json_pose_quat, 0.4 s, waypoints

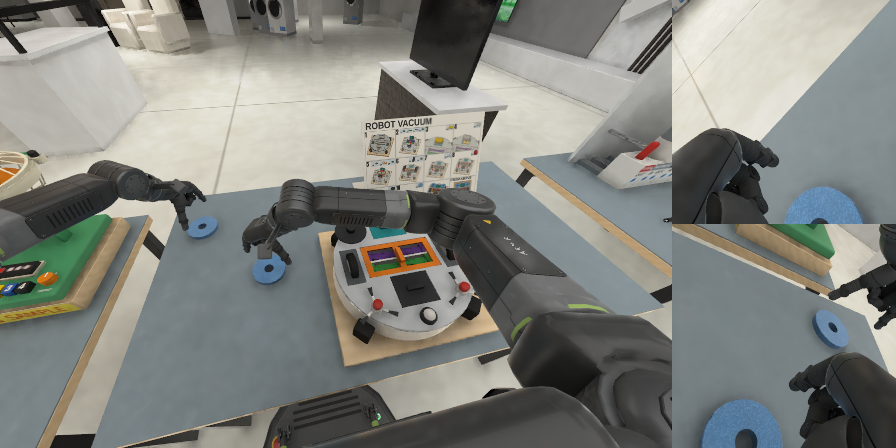R 443 90 898, 0 0 -100, 49 87 -1, 71, tips 15 -12 123, 15 106 124, 6 43 74, -10 40 66, -21 39 59. L 643 303 898, 0 0 -100, -97 25 0, 72, tips 15 12 123, 15 -106 124, 6 -43 74, -10 -40 66, -21 -39 59. Base. Head -11 46. Camera 92 -14 1381, 65 -14 -75, -20 -98 1
{"right": {"position": [0.443, 0.090, 0.898], "rotation": [0.001, -0.251, -0.968, 0.003], "gripper": 0.071, "thumb": [0.015, -0.012, 0.123], "index": [0.015, 0.106, 0.124], "middle": [0.006, 0.043, 0.074], "ring": [-0.010, 0.040, 0.066], "little": [-0.021, 0.039, 0.059]}, "left": {"position": [0.643, 0.303, 0.898], "rotation": [0.001, 0.613, -0.790, 0.001], "gripper": 0.072, "thumb": [0.015, 0.012, 0.123], "index": [0.015, -0.106, 0.124], "middle": [0.006, -0.043, 0.074], "ring": [-0.010, -0.040, 0.066], "little": [-0.021, -0.039, 0.059]}, "base": [0.000, 0.000, 0.000], "head": [-0.201, 0.800]}

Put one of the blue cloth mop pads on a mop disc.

{"right": {"position": [0.443, 0.098, 0.856], "rotation": [0.002, -0.251, -0.968, 0.000], "ring": [-0.010, 0.041, 0.065]}, "left": {"index": [0.015, -0.105, 0.124], "middle": [0.006, -0.044, 0.074], "little": [-0.021, -0.038, 0.059]}}
